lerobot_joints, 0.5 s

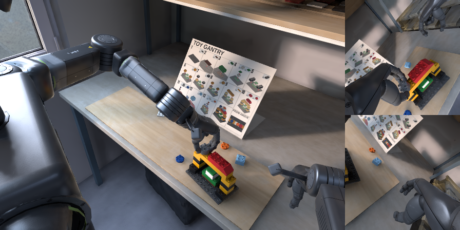R joints 73 44 -85 80 76 -43 4, 582 -205 89, 0 0 -100, 83 55 0, 54, tips 14 12 124, 23 80 125, 6 81 125, -10 40 66, -21 39 59. L joints 83 31 -98 113 42 -72 81, 461 48 128, 0 0 -100, -98 19 0, 24, tips 15 -26 124, 24 -64 125, 6 -65 125, -10 -43 56, -22 -42 51. Torso joints 353. Base. Camera 73 -343 705, 43 64 -63, 83 -56 0
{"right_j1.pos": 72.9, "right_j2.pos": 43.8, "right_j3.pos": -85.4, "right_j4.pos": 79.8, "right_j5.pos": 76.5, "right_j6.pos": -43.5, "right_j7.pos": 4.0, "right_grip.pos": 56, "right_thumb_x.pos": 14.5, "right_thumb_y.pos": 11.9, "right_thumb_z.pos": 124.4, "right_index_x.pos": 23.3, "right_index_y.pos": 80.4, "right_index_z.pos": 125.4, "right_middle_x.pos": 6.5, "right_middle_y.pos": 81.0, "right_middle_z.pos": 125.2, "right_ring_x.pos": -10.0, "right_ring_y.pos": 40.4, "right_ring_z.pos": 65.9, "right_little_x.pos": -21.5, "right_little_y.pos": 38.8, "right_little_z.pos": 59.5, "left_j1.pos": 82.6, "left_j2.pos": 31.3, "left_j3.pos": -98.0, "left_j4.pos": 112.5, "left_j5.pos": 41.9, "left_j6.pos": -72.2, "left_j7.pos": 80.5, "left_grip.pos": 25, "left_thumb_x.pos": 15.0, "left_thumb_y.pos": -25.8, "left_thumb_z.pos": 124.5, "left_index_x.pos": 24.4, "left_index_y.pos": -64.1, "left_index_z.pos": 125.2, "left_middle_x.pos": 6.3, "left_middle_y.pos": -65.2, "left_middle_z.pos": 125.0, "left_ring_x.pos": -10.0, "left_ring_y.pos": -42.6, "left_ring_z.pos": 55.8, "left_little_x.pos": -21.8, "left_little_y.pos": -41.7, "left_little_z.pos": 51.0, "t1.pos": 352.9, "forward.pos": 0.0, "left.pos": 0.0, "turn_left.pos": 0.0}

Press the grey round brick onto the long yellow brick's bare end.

{"right_j1.pos": 72.9, "right_j2.pos": 43.8, "right_j3.pos": -85.4, "right_j4.pos": 79.8, "right_j5.pos": 76.5, "right_j6.pos": -43.5, "right_j7.pos": 4.0, "right_grip.pos": 56, "right_thumb_x.pos": 14.6, "right_thumb_y.pos": 12.0, "right_thumb_z.pos": 124.4, "right_index_x.pos": 23.3, "right_index_y.pos": 80.6, "right_index_z.pos": 125.5, "right_middle_x.pos": 6.4, "right_middle_y.pos": 80.6, "right_middle_z.pos": 125.1, "right_ring_x.pos": -10.0, "right_ring_y.pos": 40.4, "right_ring_z.pos": 65.7, "right_little_x.pos": -21.2, "right_little_y.pos": 38.8, "right_little_z.pos": 59.6, "left_j1.pos": 82.7, "left_j2.pos": 31.5, "left_j3.pos": -97.9, "left_j4.pos": 113.0, "left_j5.pos": 42.0, "left_j6.pos": -72.5, "left_j7.pos": 80.6, "left_grip.pos": 10, "left_thumb_x.pos": 16.0, "left_thumb_y.pos": -30.0, "left_thumb_z.pos": 123.5, "left_index_x.pos": 24.0, "left_index_y.pos": -61.9, "left_index_z.pos": 124.4, "left_middle_x.pos": 5.7, "left_middle_y.pos": -63.6, "left_middle_z.pos": 124.9, "left_ring_x.pos": -10.5, "left_ring_y.pos": -42.1, "left_ring_z.pos": 56.2, "left_little_x.pos": -21.4, "left_little_y.pos": -41.7, "left_little_z.pos": 51.0, "t1.pos": 353.0, "forward.pos": 0.0, "left.pos": 0.0, "turn_left.pos": 0.0}
